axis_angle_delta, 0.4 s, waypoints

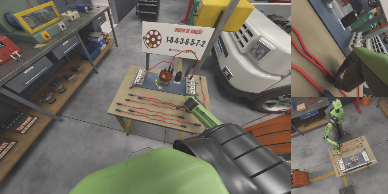R 367 -467 16, -17 -33 -93, 89 -46 0, 3, tips 13 33 124, 17 57 125, 6 44 68, -10 40 61. Base. Head -18 56. Camera 117 -21 698, 53 -17 -83, -31 -95 0

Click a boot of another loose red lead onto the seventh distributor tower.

position: 0.0 0.0 0.0; rotation: 0.86 0.49 -0.14 0.1; gripper: 0.0; thumb: 0.4 2.5 -0.9; index: 0.3 -2.1 -0.9; middle: 0.0 0.0 -0.3; ring: 0.0 0.1 -0.3
base: 0.0 0.0 0.0
